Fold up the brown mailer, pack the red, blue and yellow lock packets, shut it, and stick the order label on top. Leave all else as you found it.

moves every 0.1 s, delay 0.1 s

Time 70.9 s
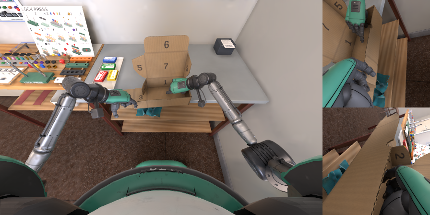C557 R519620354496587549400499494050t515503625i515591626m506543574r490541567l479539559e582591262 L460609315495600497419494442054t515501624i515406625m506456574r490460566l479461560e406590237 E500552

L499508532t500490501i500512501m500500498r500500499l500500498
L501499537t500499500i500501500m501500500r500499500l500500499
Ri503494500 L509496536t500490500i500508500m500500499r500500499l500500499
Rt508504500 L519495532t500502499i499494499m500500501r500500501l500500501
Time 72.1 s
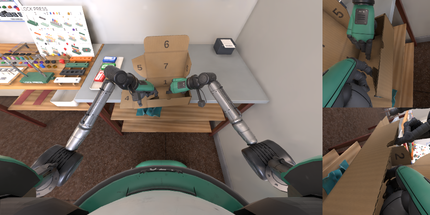C557 R519620354496587549400499494050t515502624i515591625m506543574r490541567l479539559e582591262 L485610331496600497420495441050t515497624i515407625m506456574r490460566l478461560e423593258 E500552

Rt508505500 L500501499i501501501
L489501510i501502501
L480500517
L474499521i500503500
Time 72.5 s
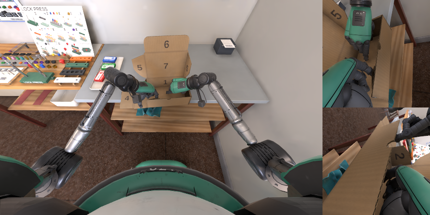C557 R519620354496587549400499494050t515502624i515591625m506543574r490541567l479539559e582591262 L483610331496600497420495441050t515497624i515407626m506456574r490460566l478461560e422593256 E500552

Rt508506500 L471500518501500499500
L466504508504497495500
Rt508506501 L463507498505494491500e481504463
Ri502492501 L463507498502492489500
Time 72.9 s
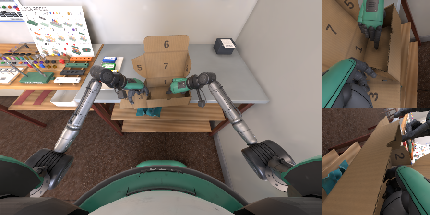C557 R519620354496587549400499493050t515502624i515591625m506543574r490541567l479539559e582591262 L470610335501600500421501439049t515497624i515410625m506456574r490460566l478461560e417592255 E500552

Rt507506501 L470504508494491490500
L482501523482492494500
L494497534475491496500
Ri503492501 L506496536478485493500
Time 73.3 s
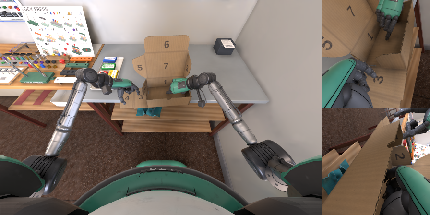C557 R519620354496587549400499493049t514503624i515591625m506543574r490541567l479539559e583591263 L460611340513598488429501429049t515497624i515410625m506456574r490460566l478461560e414591251 E500552

L516498528487482492500
L526499511501490499500
L533499500511499507500
L536500499516504512500
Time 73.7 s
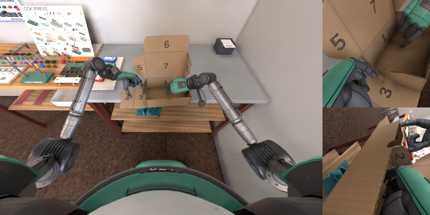C557 R519620354496587549400499493049t515503624i515591625m506543574r490541567l479539559e583591262 L469610347520596482442497419049t515497624i515410625m506456574r490460566l478461560e421590263 E500552

L535503506518505512500
Rt507506500 L531505514520504509500
Ri503491501 L525507519521503506500
L518509519521502501500i499499500
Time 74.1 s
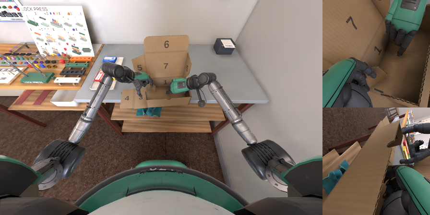C557 R519620354496587549400499493049t515503624i515591625m506543574r490541567l479539559e582591262 L481611352506600508437510423048t515497624i515410626m506456574r490460566l478461560e425592262 E500552

Rt506506501 L511509516518501498500
L504506509510500498500
Rt506507501i504491501 L498501502501500499500i500498500
L490497493490499498500
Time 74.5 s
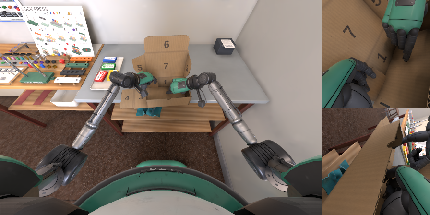C557 R519620354496587549400499494049t514503624i515591625m506543574r490541567l479539559e583591262 L484613357507597524436523426048t515497624i515410626m506456574r490460566l478461560e426594258 E500552

L482495486481498497500
L477493481476498497500
L475494478479500498500i500499499
L472499473492505499500i500500499e481500483
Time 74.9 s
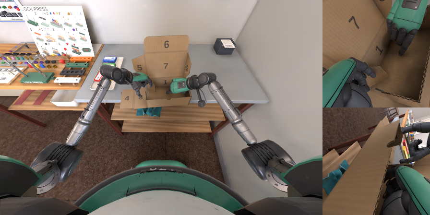C557 R519620354496587549400499494049t515503624i515591625m506543574r490541567l479539559e582591262 L476610348511599497438504421049t515497624i515409625m506456574r490460566l478461560e421591260 E500552

Rt505507500i503490501 L470504468505510500500i500501500e474503462
L468508465511512501500
L472507470511511501500
Rt505507501 L484505483506507500500
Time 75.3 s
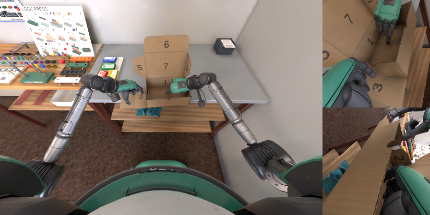C557 R519620354496587549400499494049t514503624i515591625m506543574r490541567l479539559e583591262 L465612336510599505429511431049t515497624i515409625m506456574r490460566l478461560e413592247 E500552

L495502496502503500500
Rt505507501
hold
L498504497501499498500
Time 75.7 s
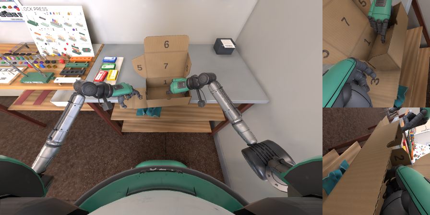C557 R519620354496587549400499494049t514503624i515591625m506543574r490541567l479539559e582591262 L462612333511599509426514434049t515497624i515409625m506456574r490460566l478461560e408591240 E500552

L489511481509498490500e489495454
Ri504490501 L481518466516497483500e490491422
L477522460519496479500e502488412
L477524462520495478500e522491421
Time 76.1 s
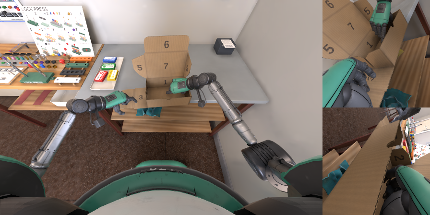C557 R519620354496587549400499494049t514503624i515591625m506543574r490541567l479539559e583591262 L458617324526594524431535436049t515497624i515409625m506456574r490460566l478461560e406589224 E500552

L480530473518494482500
L485537485514494486500
L490540497510496490500
Ri504489501 L493540503509498491500
